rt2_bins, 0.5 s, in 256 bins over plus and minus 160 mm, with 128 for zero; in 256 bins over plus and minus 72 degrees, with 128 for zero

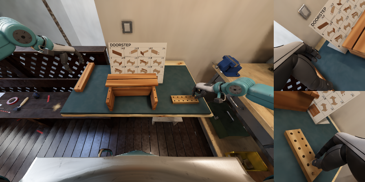R 456 -380 97, 0 0 -100, 91 42 0, 0, tips 15 38 124, 16 57 125, 7 44 64. L 532 331 277, 0 0 -100, -95 32 0, 71, tips 15 -4 124, 21 -90 125, 4 -90 125. Base. Head 0 52. Camera 114 0 583, 62 0 -78, 0 -100 0

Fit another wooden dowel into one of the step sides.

0 131 192 185 128 128 128 255 128 128 128 128 128 128 128 128 128 128 128 128 128 128 128 65 128 128 128 128 128 128 128 128 128 128 128 128 128 128
